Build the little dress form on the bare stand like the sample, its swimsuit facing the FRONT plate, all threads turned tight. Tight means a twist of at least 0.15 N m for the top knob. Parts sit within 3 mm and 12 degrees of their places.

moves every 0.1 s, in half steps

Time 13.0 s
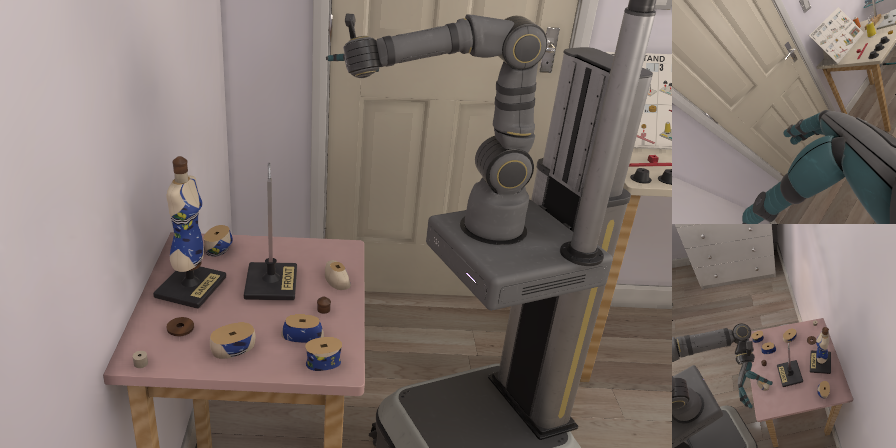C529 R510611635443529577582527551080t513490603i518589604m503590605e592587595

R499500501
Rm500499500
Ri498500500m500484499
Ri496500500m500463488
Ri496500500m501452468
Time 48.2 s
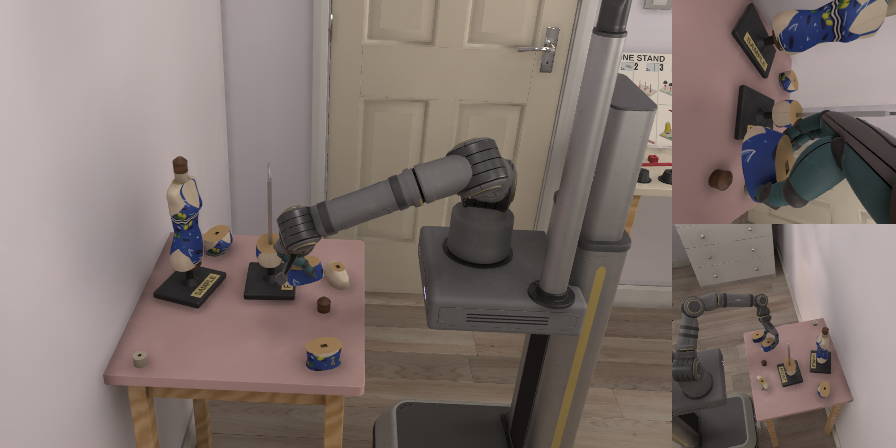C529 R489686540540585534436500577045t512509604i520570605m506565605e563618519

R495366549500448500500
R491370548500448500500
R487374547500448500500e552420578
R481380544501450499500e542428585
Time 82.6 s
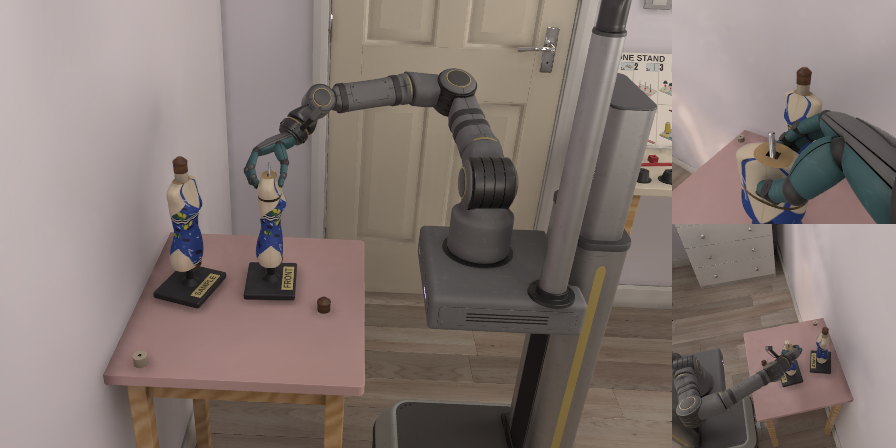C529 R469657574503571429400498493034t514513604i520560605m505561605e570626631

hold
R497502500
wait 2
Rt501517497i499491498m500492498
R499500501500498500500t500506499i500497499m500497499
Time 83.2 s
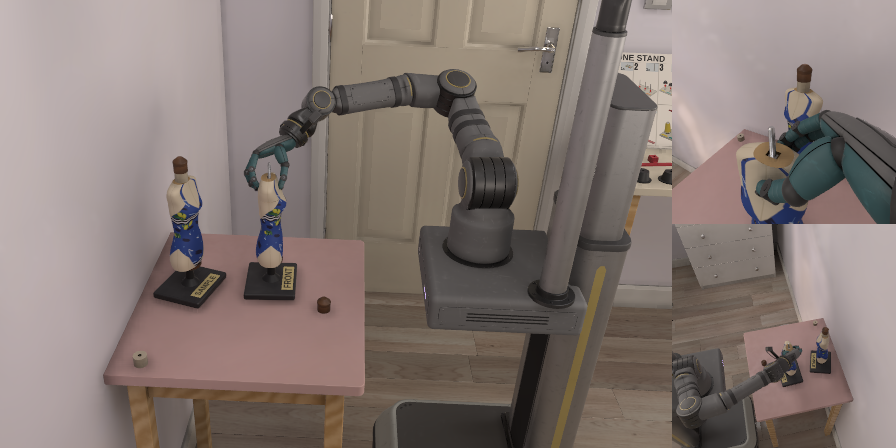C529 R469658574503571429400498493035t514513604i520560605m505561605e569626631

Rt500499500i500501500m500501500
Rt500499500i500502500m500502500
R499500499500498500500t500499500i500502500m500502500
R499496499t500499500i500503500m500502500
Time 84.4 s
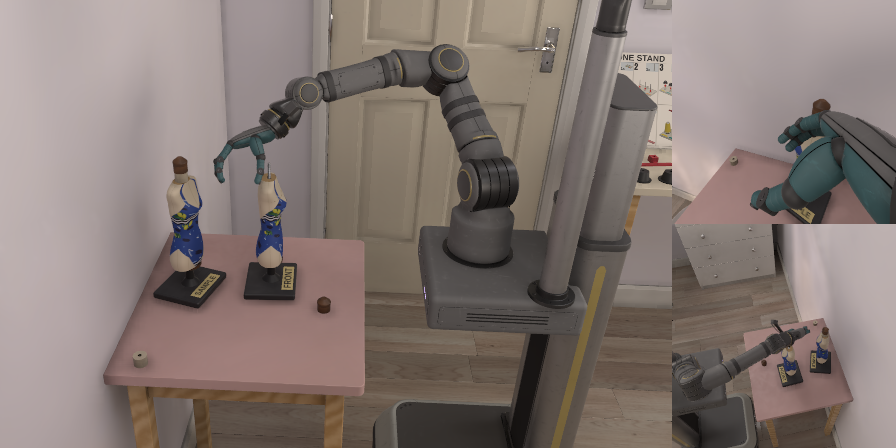C529 R456647555493574433401500510058t513503604i520574605m505574605e560609616

R416530392503512500500e409482413
R416548398501508501500
R417564405499508501500
R423578410499508501500
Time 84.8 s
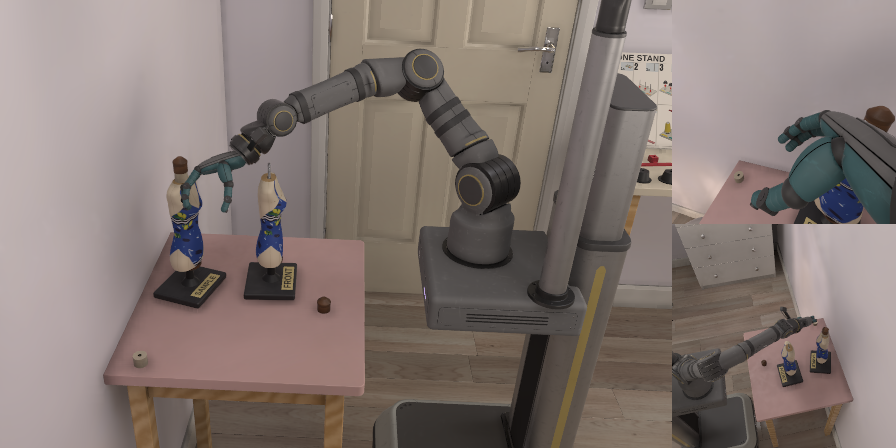C529 R442654538490574433401500515058t513503604i520575605m505574605e545608602

R427590417497512500500
R433600423497516500500
R437608427496518501500
R441614432496520501500
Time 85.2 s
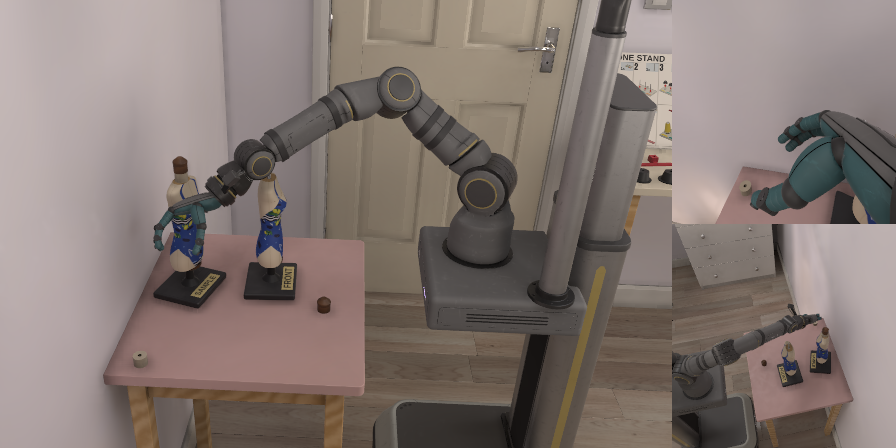C529 R431670525484572433403500523058t513503604i520575605m505574605e532612588

R445618436497518503500
R450622440499518501500
R454624444499514501500
R457622447499512501500
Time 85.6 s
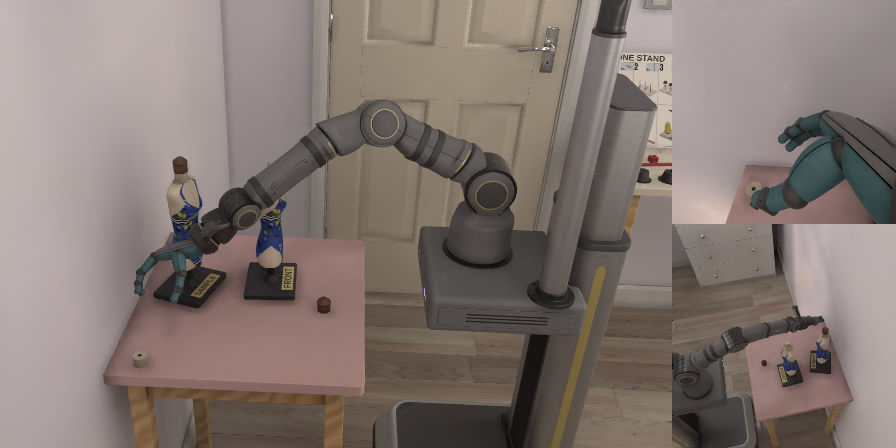C529 R422689515478571433405501532058t513503604i520575605m505574605e524621570

R462612456
R469594463500506500500
R482564479
R490536490
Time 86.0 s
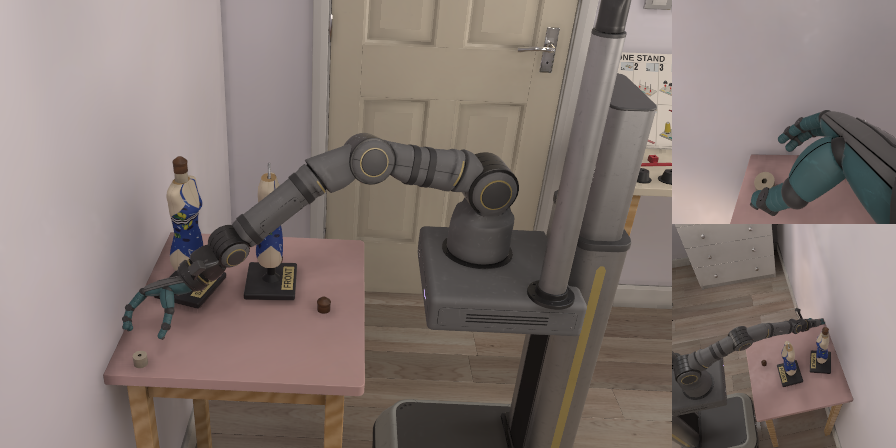C529 R417703509476571433406501535058t513503604i520575605m505574605e519636560

hold
hold
hold
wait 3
R501498504
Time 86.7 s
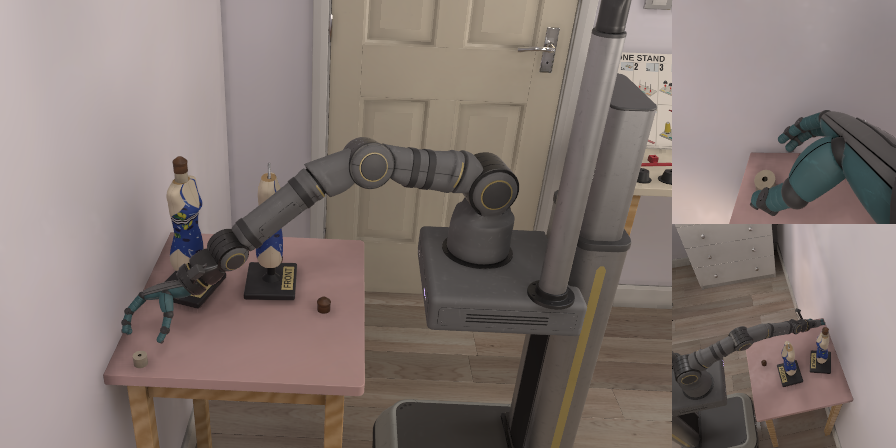C529 R417704509476571434406501535058t513503604i520575605m505574605e519637559

hold
hold
hold
hold
R499508499t500506500i500495500m500495500
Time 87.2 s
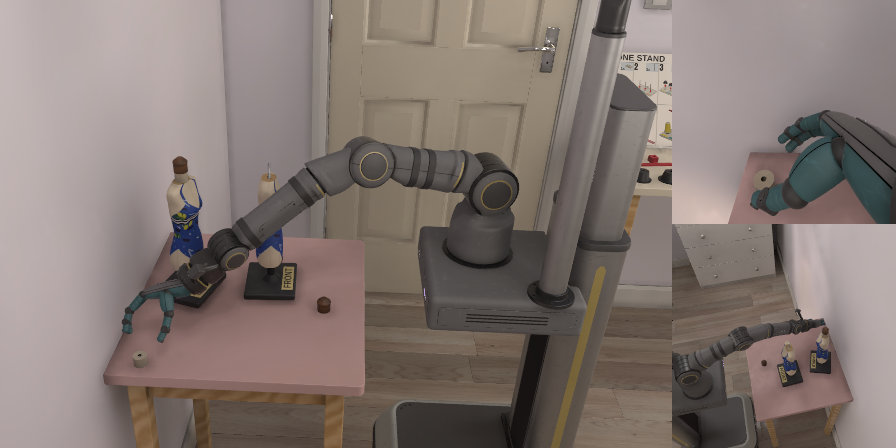C529 R417704510476571434406501535058t513504604i520574605m505574605e519637559

R497516494501502501500
R497526491t500506500i500495500m500495500
R497528489t500505500i500495500m500495500
R497530489t500505500i500495500m500495500
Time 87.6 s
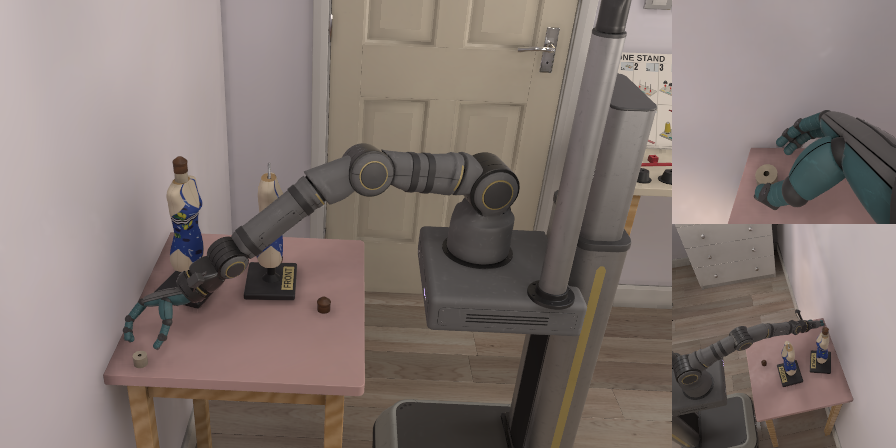C529 R417708508475571434407500536045t513510604i520568605m505568606e519640557

R496528490i500495500m500495500
R496526490t500504500i500495500m500494500
R496524493t500504500i500495500m500494500
R497520494t500504500i500495500m500494500
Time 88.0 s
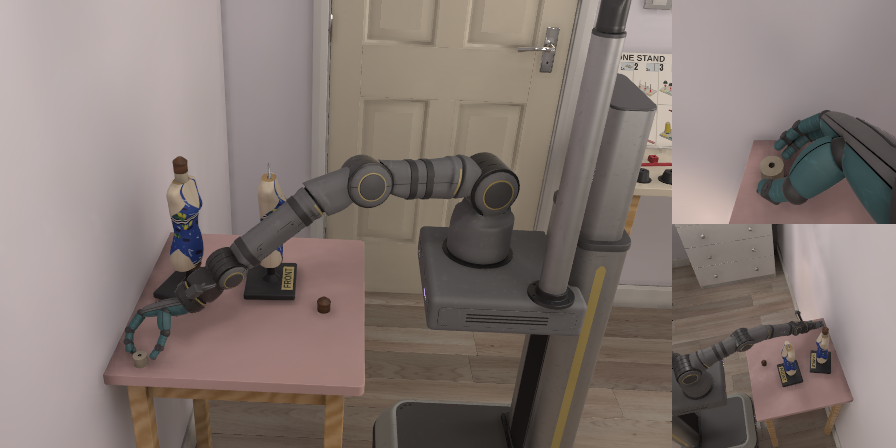C529 R416713506475571434407500536034t513515604i520562605m505561606e518645555

R497514494t500504500i500495500m500494500
R499510496t500504500i500495500m500494500
Rt500504500i500495500m500494500
Rt500504500i500495500m500494500
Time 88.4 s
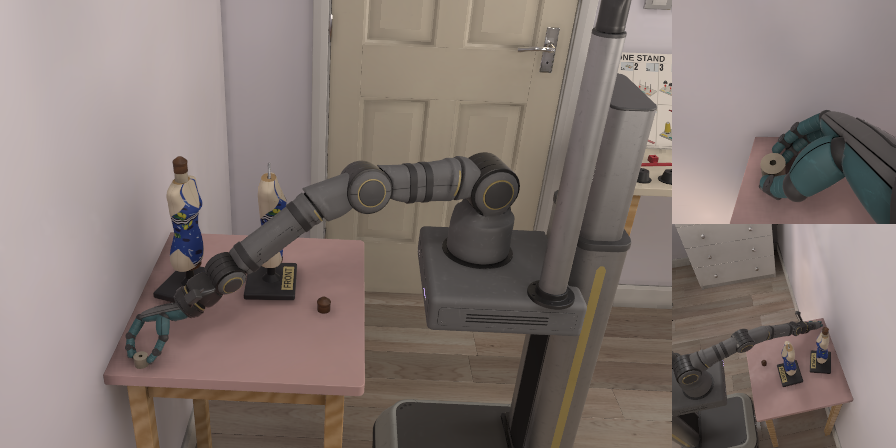C529 R416714506475571434407500536023t513519604i520556605m505554606e518648554

Rt500504500i500495500m500494500
Rt499500500i500495500m500499499
Rt500501500i500499500m500498499
Rt500507498i499498499m500496498
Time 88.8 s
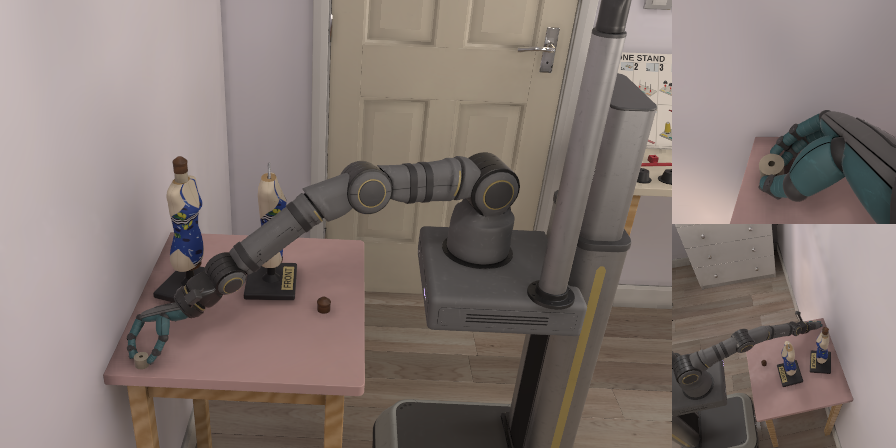C529 R416714506475571434407500536021t513518605i520553606m505552605e518648554

Rt501513497i499496498m500494498
R504488504500498500500t501516496i499494498m500493497
R510468510
R518438519500496500500i499493498
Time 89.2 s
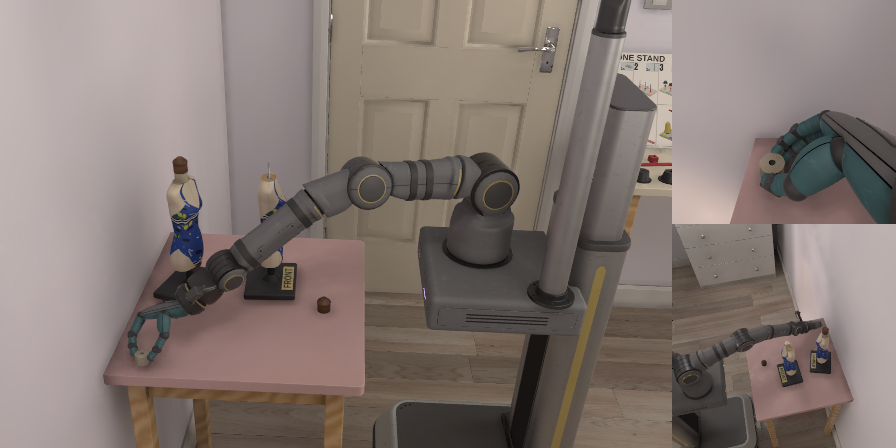C529 R416712506475571434406500535019t513521604i520553605m506552605e518646555

R525410528497494500500
R532390536497492500500
R539380540500490500500
R545378543500490500500
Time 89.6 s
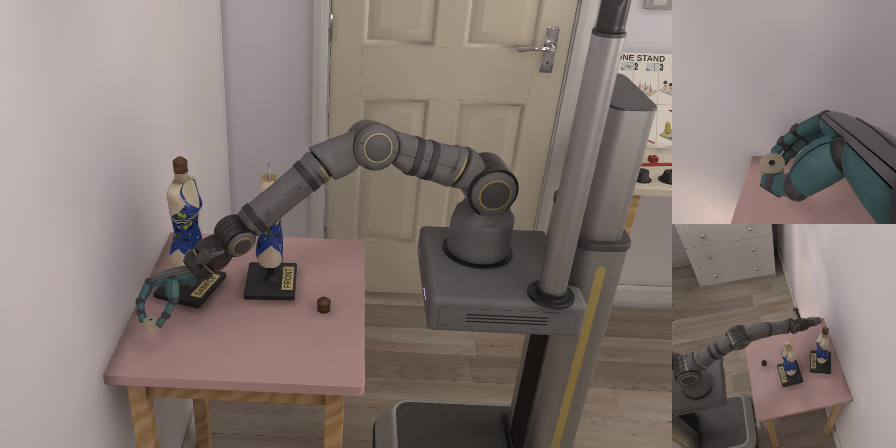C529 R421695512477571433405500532019t513521604i520553605m506552605e521629562

R551378548501490499500
R553382554500488500500
R556386560500488500500
R557392567500488500500
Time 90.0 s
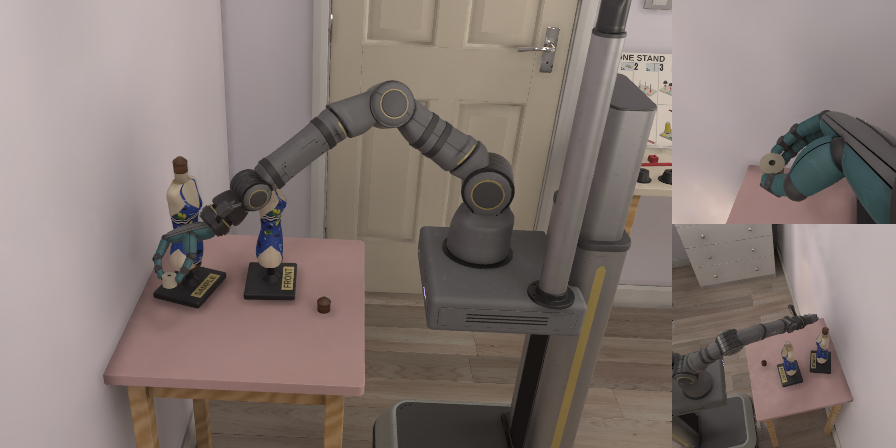C529 R430676521481571432404500526019t513521604i520553605m506552605e528615576

R560396573500490500500e564454611
R563402578500492500500
R566406584500492500500
R566410587500492500500
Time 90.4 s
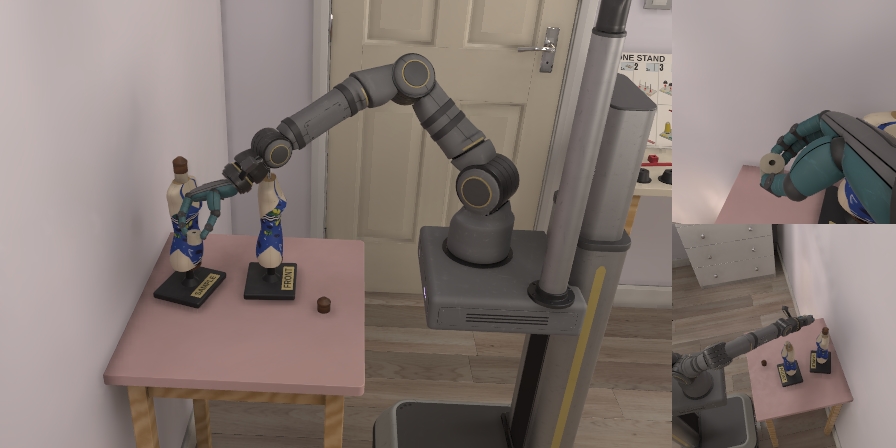C529 R440661533484571431403500522019t513521604i520553605m506552605e539607593

R567414591500490500500
R567420594499486499500
R567422597499480499500
R567426600499476499500
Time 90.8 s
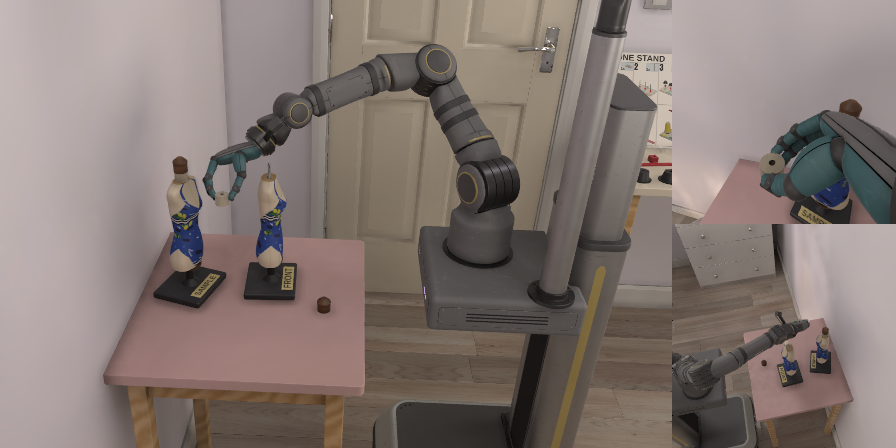C529 R452648548490571430401500515019t513521604i520553605m506552605e552607609

R569430604500470500500
R570442605499470501500e556566585
R571454607499470501500
R567470600497476500500
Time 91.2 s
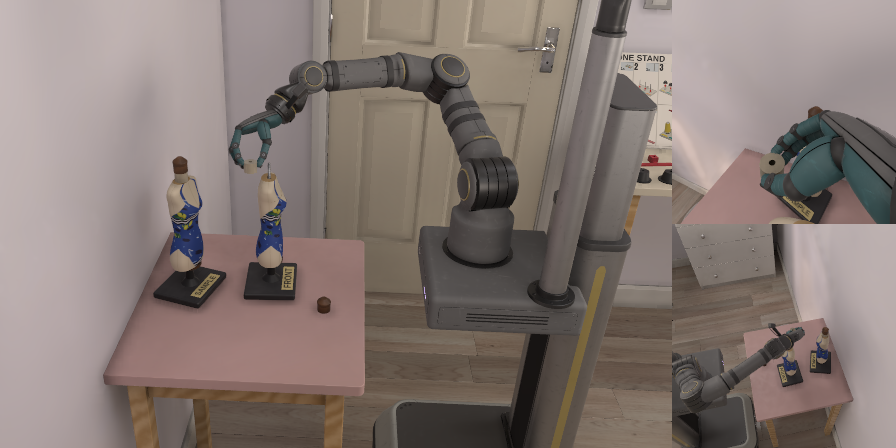C529 R462640562499571430400500501019t513521604i520553605m506552605e562616622

R559486585499482499500
R543494561499488499500
R524498536
R510500516
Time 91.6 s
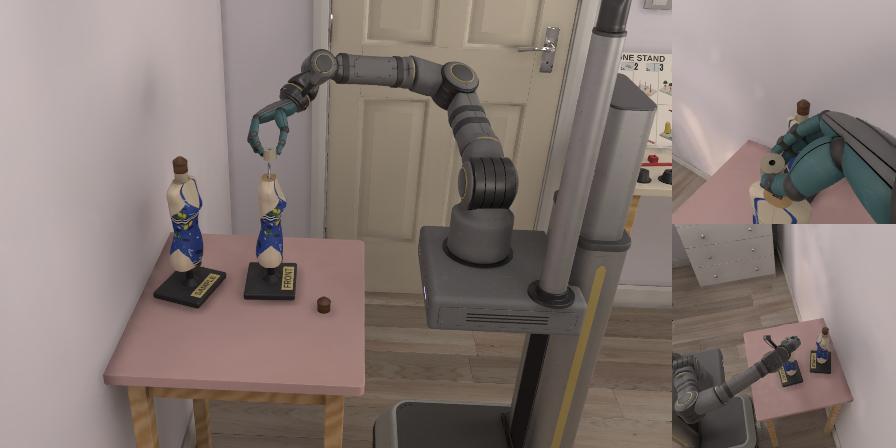C529 R470638574505571429400500492019t513521604i520553605m506552605e569621628

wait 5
R499500499
hold
hold
R497500500504500501500
R493502501508500503500
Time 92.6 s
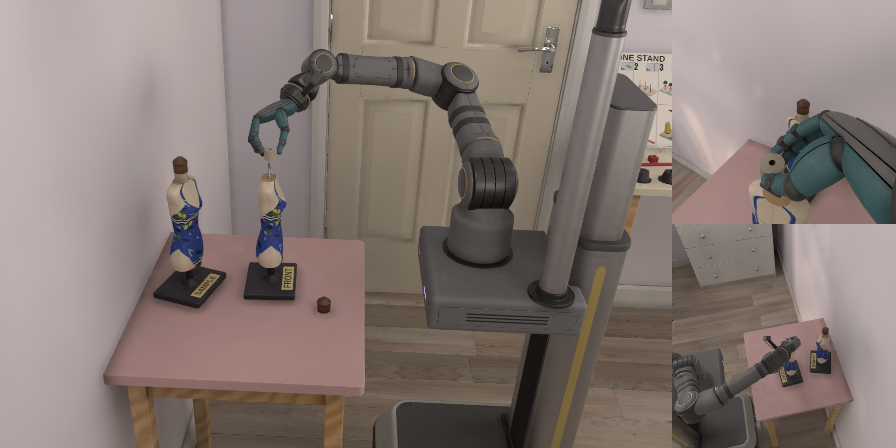C529 R470639574506571430400500492019t513521604i520553605m506552605e569622628

R493506501511500503500
R493510501508500503500
R497512500
R500514500
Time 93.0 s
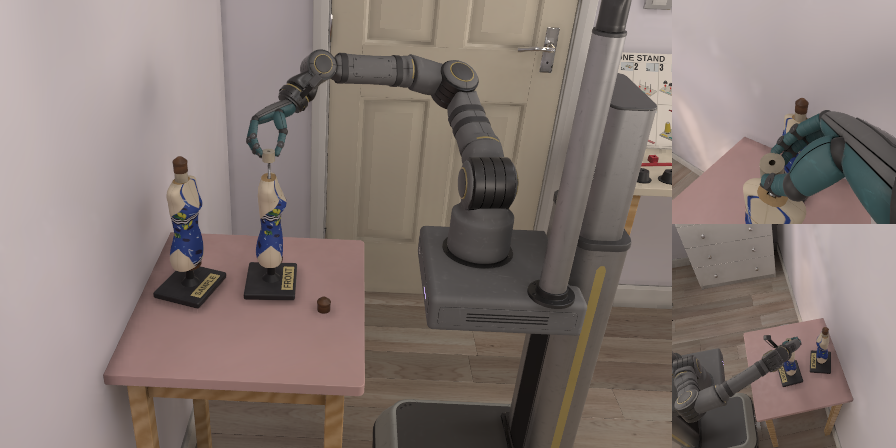C529 R470640574504574433400499492019t513521604i520553605m506552605e569621627

R500514500
R499514501
R499514501
R499514501
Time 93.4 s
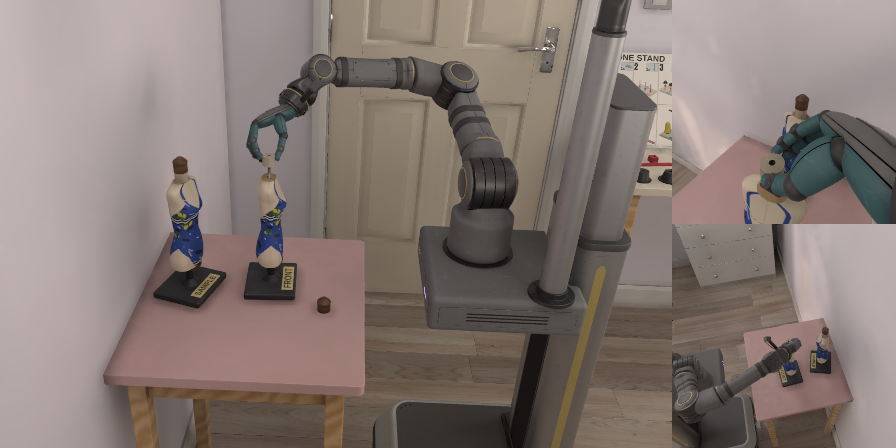C529 R470642574504574433400499492019t513521604i520553605m506552605e569621628

R500514500
R499514499
R499514499
R500514500
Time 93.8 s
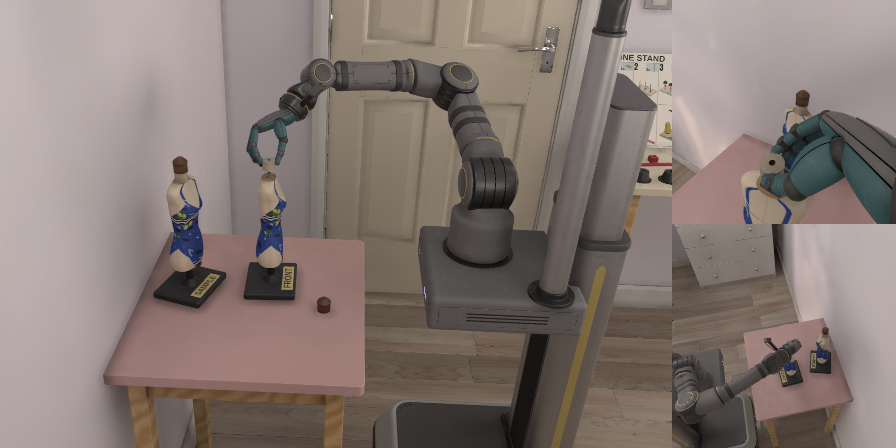C529 R469645574504574433400499492019t513521604i520553605m506552605e569622628

R500514500
R499514501
R499514501
R500514500
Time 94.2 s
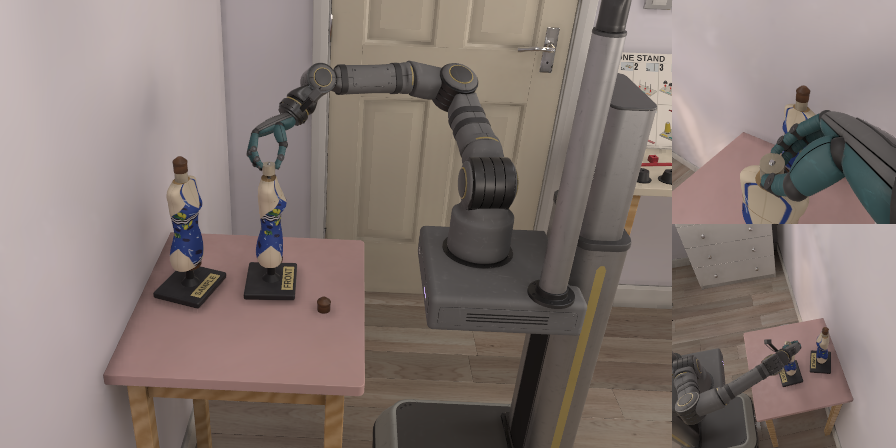C529 R469647574504574433400499492019t513521604i520553605m506552605e569623629

R499514499
R499514499
R499512499
hold
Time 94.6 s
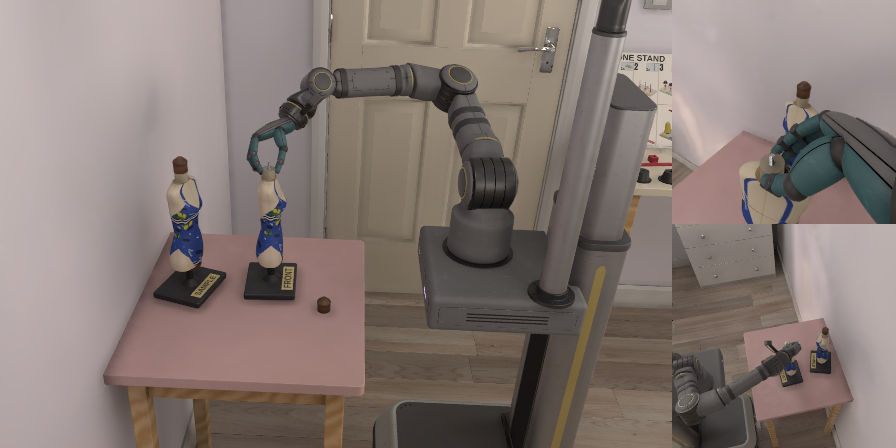C529 R469649574504574433400499492019t513521604i520553605m506552605e569623629

Rt502515496i499494498m499493498
R500500500
hold
hold
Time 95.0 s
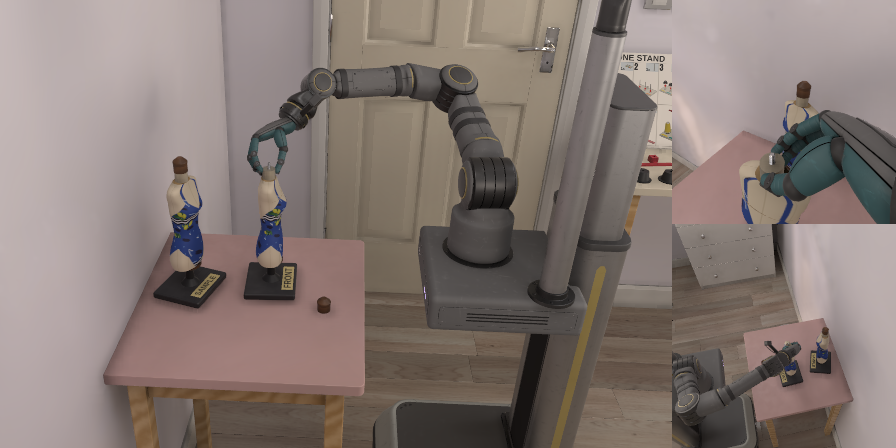C529 R470649574504574433400498492019t514521604i520553605m506552606e569623629

hold
hold
hold
Rt501511498i500495499m499495498
R497500500501500499500t500504499i500498499m500498499
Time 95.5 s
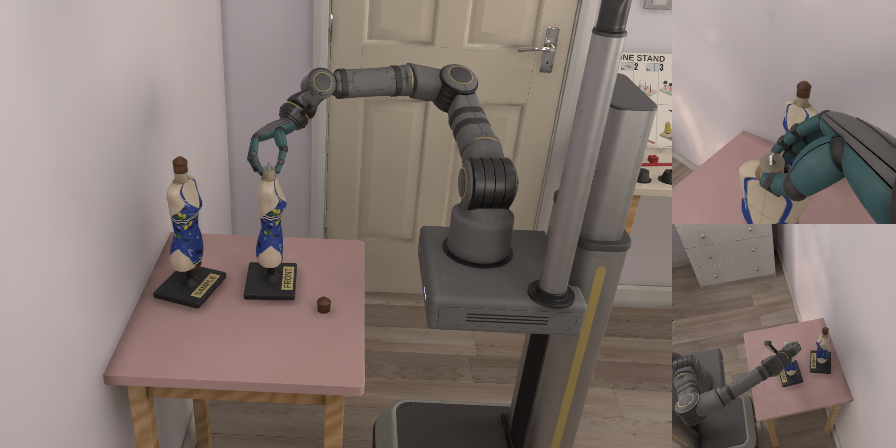C529 R470649574504574433400499492019t514521604i520553605m505552606e569623629

R497500500503500500500t500499500i500501500m500501500
Rt500499500m500502500
R500500500t500499500i500502500m500502500
R500498497503498500500t500498500i500503500m500503500
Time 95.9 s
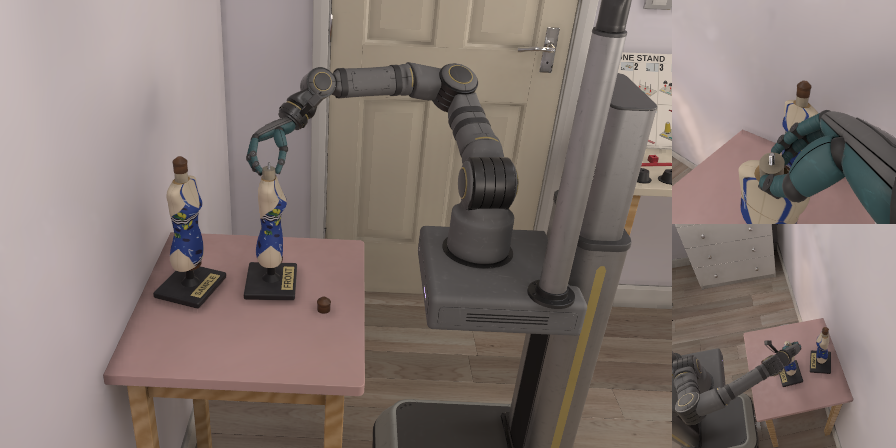C529 R469649574504575434400499492023t514519604i520555605m505554606e569623629

R500486486513494502500t500495500i500507500m500507500
R502474470524488502500t499489500i500512500m500514500
R505478439534484503500t499485500i500516500m500518499
R511496411540480506500i500514500m500515499
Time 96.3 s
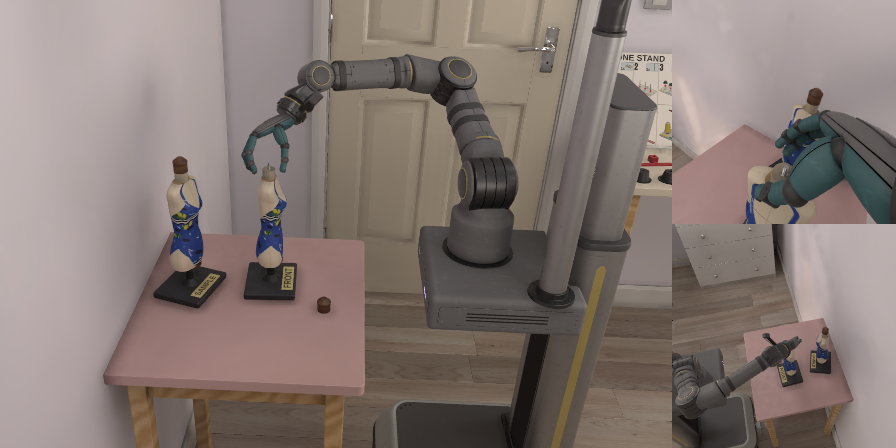C529 R470647569507583445401499485049t513507605i520569605m505569606e567618626

R522526394541476507500t500494500
R535554393542474509500
R552578407540472509500m500501500
R563596424538470510500e502466467
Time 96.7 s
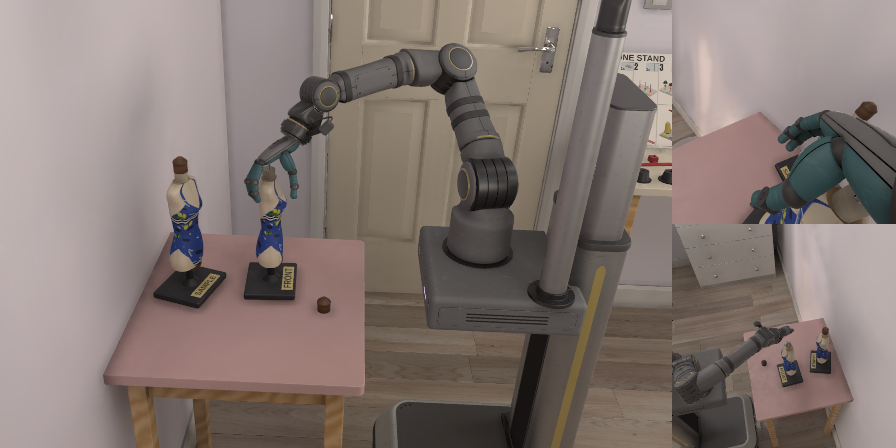C529 R476656553509594467404499471058t513504605i520575605m505575605e564609617

R573610445534468512500e507476479
R575616462532466513500e509480483
R574622478528464512500e509482483
R572624491525466512500e504480476
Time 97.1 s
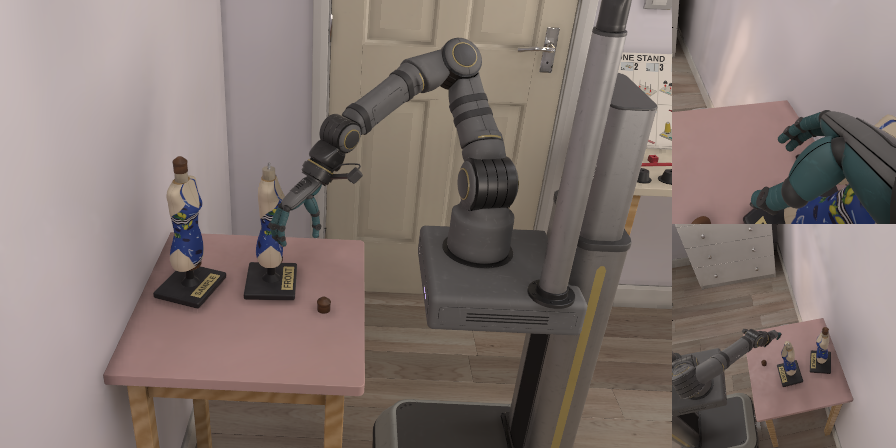C529 R488675547507599487412500453058t513504605i520575605m505575605e566605614

R568626501523468511500
R562626509520472511500
R552614513515476510500
R541594516510482507500
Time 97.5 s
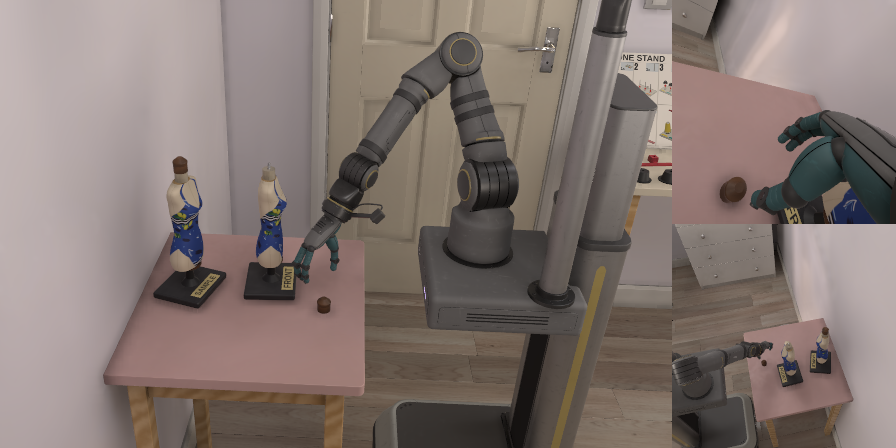C529 R498696549502600498420500440058t513504605i520575605m505575605e564599605

R525558514507488504500
hold
hold
hold
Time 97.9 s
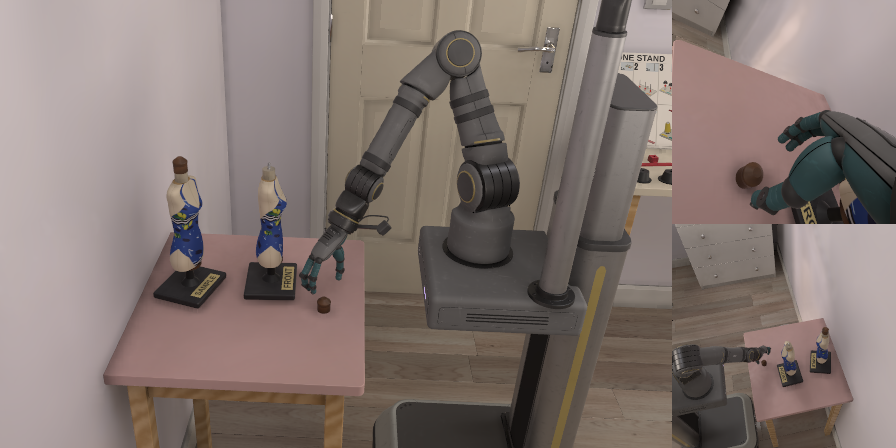C529 R500701550500600501423500437058t513504605i520575605m505575605e562595597

hold
R500516500499502499500t500503500i500497500m500497500
R501530499t500505500i500495500m500495500
R499540499i500495500m500495500
R497542500t500504500i500495500m500495500
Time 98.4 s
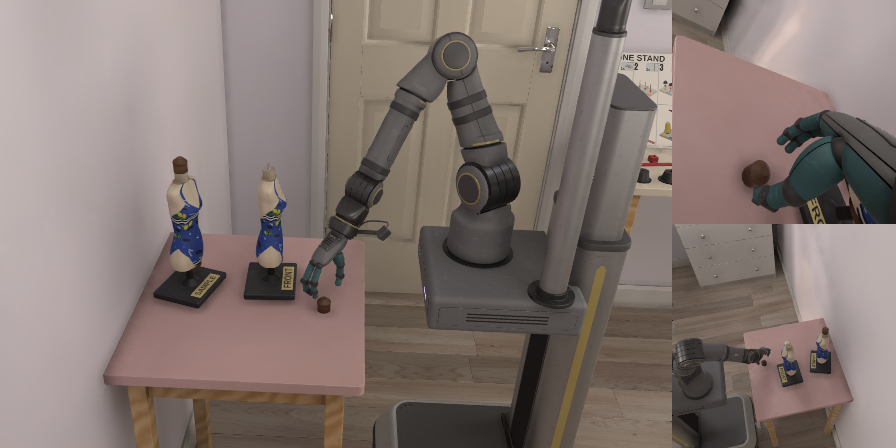C529 R500705550501600500422501437051t513507605i520571605m505571605e558594590

R496542501501502501500t500504500i500495500m500495500
R497540503t500504500i500495500m500495500
R499534501t500504500i500495500m500495500
R500526503t500504500i500495500m500495500
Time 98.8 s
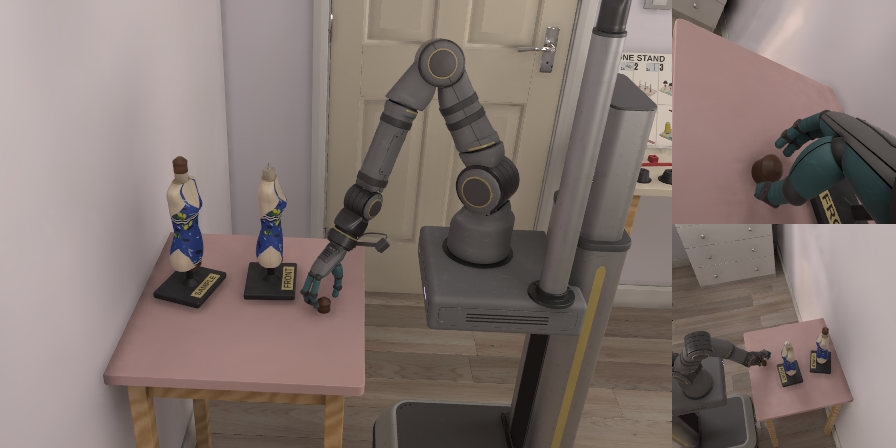C529 R500712550500600500422500438041t513511605i520565605m505565605e552596585

R500518500t500504500i500495500m500495500
R501510501500498500500t500504500i500495500m500495500
R500504500t500504500i500495500m500495500
Rt500505500i500495500m500495500
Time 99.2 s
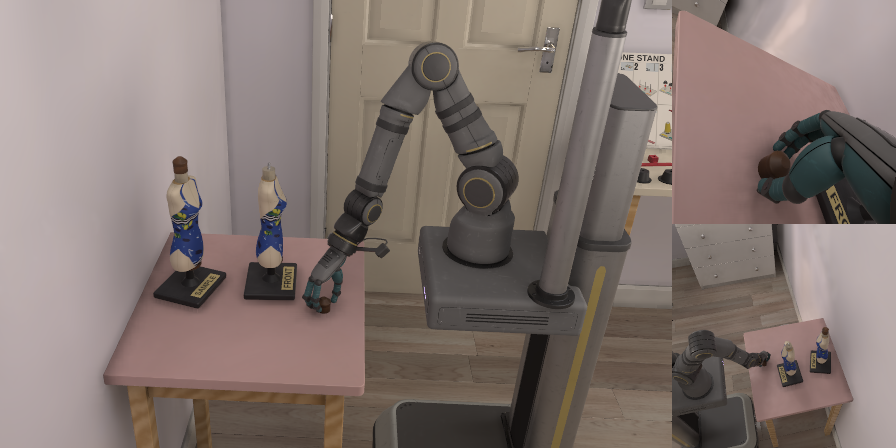C529 R500714550500600500422500437030t513516605i520559605m505559605e549597585

R499500501t500505500i500495500m500495500
Rt499505500i500495500m500495500
Rt499500500i500495500m501500500
Rt500501500i500498500m500499500
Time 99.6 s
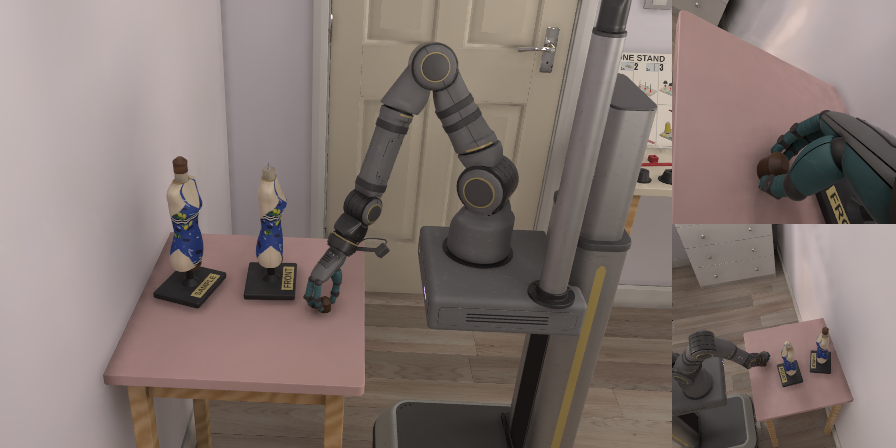C529 R500714550500600500422500437023t513518605i520554606m506555606e549597585

Rt501508498i499498499m500497499
Rt502516496i499496498m499494498
R490490499500502500500t501514497
R476470496500508500500i499494498
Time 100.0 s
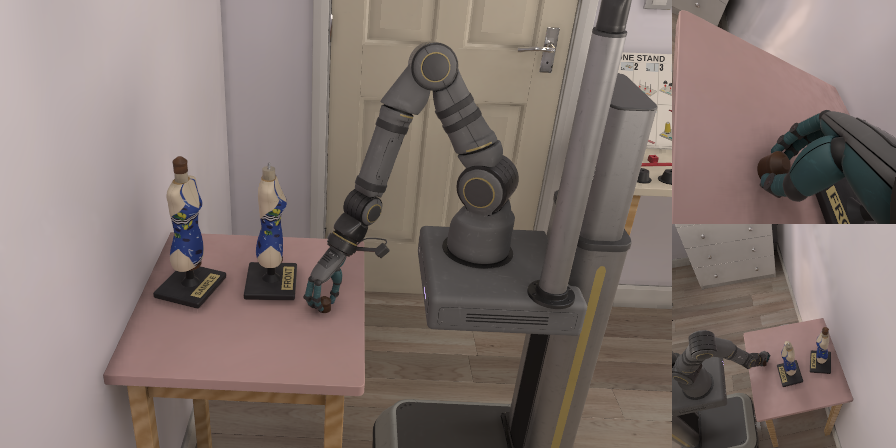C529 R500714550500600500422500437021t513521604i520554605m505555605e549597585

R456442493500516500500m500493497
R439418487500524500500
R428396487500530500500t500513497
R427382485500534500500
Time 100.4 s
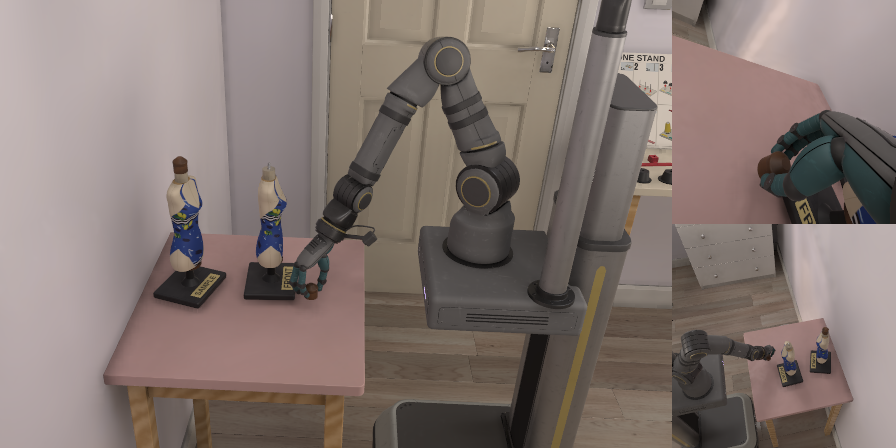C529 R491703548500600500415501447021t513520604i520554605m505555605e555594585

R429372488500534500500i499494499
R438366491499532501500t501514497
R449362497499528501500
R463358505499522501500t501515496i499493498m500492498
